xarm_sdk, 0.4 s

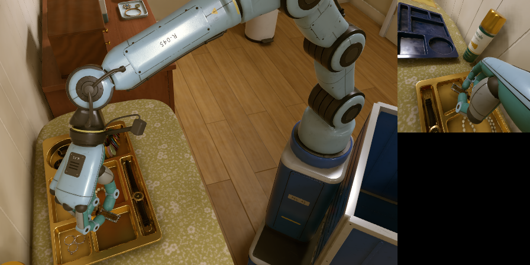R 582 670 53, -14 -6 -99, -7 100 -5, 4, tips 21 39 128, 22 69 130, 8 53 75, -12 51 67, -26 50 61. Camera 249 901 667, 32 -61 -72, -88 -47 0
arm.set_servo_cartesian([581.8, 670.2, 53.1, -177.3, -8.2, -176.3])
arm.set_gripper_position(30)
arm.move_thumb(20.8, 39.1, 128.3)
arm.move_index(21.8, 68.7, 130.1)
arm.move_middle(7.6, 53.1, 75.5)
arm.move_ring(-11.9, 50.9, 67.2)
arm.move_little(-25.6, 49.7, 61.1)

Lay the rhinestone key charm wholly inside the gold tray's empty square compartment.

arm.set_servo_cartesian([581.0, 668.8, 33.6, -175.8, -4.3, -176.5])
arm.set_gripper_position(0)
arm.move_thumb(22.5, 53.2, 121.1)
arm.move_index(24.2, 55.9, 122.9)
arm.move_middle(7.6, 53.2, 75.4)
arm.move_ring(-11.9, 50.8, 67.4)
arm.move_little(-25.4, 49.2, 61.7)
